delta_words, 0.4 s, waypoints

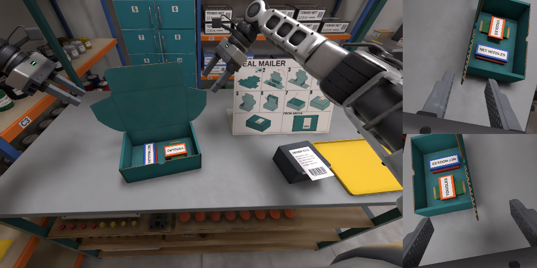R 29 250 501, -60 79 -14, -24 -2 97, 97. L -355 252 406, 59 79 16, 25 1 -97, 40. Base. Head -15 45. Camera 502, 0 71 71, 100 0 0

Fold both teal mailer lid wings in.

R left 12 down 65 near 2 tipaway 0 close 57 L right 17 down 64 away 7 B500500500
